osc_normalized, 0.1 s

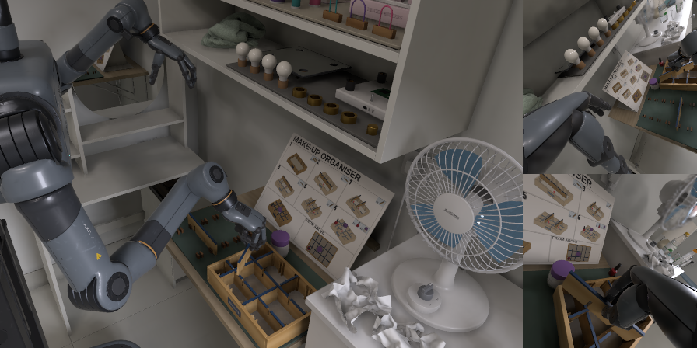R 520 -149 922, 4 -2 -100, 78 -62 5, 0, tips 17 38 122, 24 54 124, 6 53 124, -14 42 57. L 430 302 1213, 0 0 -100, -92 39 0, 96, tips 17 13 122, 29 -106 123, 6 -107 125, -18 -107 121. Base. Camera 178 -911 1669, 36 76 -54, 92 -39 6

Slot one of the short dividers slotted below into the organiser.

[0.017, -0.104, 0.001, -0.002, 0.002, -0.108, 1.00, 0.000, 0.000, 0.000, 0.000, 0.000, 0.000, 0.000, 0.000, 0.000, 0.000, 0.000, 0.000, 0.000, 0.000, 0.000, 0.000, 0.000, 0.000, -1.00, 0.000, 0.000, 0.000, 0.000, 0.000, 0.000, 0.000, 0.000, 0.000, 0.000, 0.000, 0.000, 0.000, 0.000, 0.000]
